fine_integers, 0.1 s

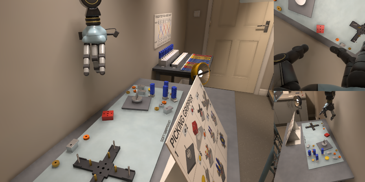R 686 -55 284, 0 1 -100, -54 84 0, 64, tips 0 -45 170, 30 125 157, 0 43 172, -30 125 157. Camera 173 515 505, 44 -79 -43, -88 -47 -4
68561,-5455,28361,-8796,30125,78,6394,0,-4467,16983,3034,12466,15700,0,4258,17214,-3034,12465,15700

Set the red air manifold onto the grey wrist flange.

68537,-5436,25762,-8791,30130,77,6431,0,-4508,17039,3034,12424,15696,0,4292,17254,-3034,12424,15697
